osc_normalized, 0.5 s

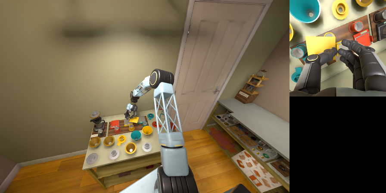R 775 -42 176, -4 29 -96, 64 74 20, 0, tips 0 -13 174, 30 20 178, 0 10 175, -30 19 178. Base. Camera 18 162 1000, 73 -38 -58, -46 -89 0

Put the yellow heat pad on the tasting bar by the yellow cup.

[0.480, 0.273, -0.299, -0.004, -0.010, 0.459, 1.00, 0.000, 0.000, 0.000, 0.000, 0.000, 0.000, 0.000, 0.000, 0.000, 0.000, 0.000, 0.000, 0.000, 0.000, 0.000]
